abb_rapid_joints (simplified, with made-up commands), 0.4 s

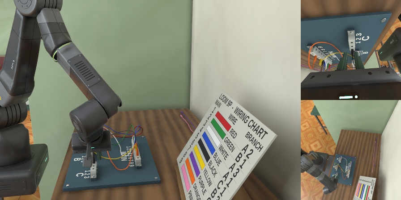R joints 37 39 95 32 74 -144, 376 -168 76, 1 62 -78, -100 0 -1, 19. Torso joints 398. Base. Camera 428 -1018 479, 15 96 -25, 99 -16 -1
MoveAbsJ [37.1,39.2,94.9,31.7,73.6,-144.1], v10, fine, tool0;
g_MoveTo 19.0;
Set_torso [397.9];
Set_base [0.0,0.0,0.0];

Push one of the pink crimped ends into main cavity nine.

MoveAbsJ [25.6,35.2,87.6,19.3,76.5,-132.5], v200, fine, tool0;
Set_base [-0.1,0.2,0.0];
